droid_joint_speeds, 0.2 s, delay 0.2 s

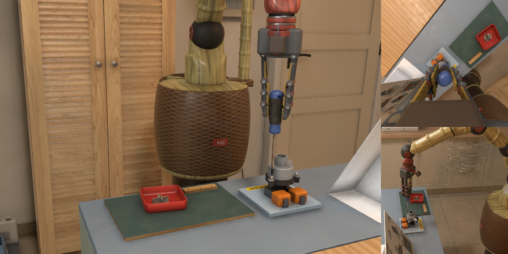R joints 7 25 23 74 1 57 32, 699 -78 246, 2 1 -100, -63 -78 -1, 32. Torso joints 257. Base. Camera 1520 -568 445, -91 32 -26, 32 95 2

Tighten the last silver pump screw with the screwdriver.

[0.00, 0.03, -0.01, -0.03, 0.01, 0.06, -2.23, 0.84, 0.000, 0.000, 0.000, 0.00]
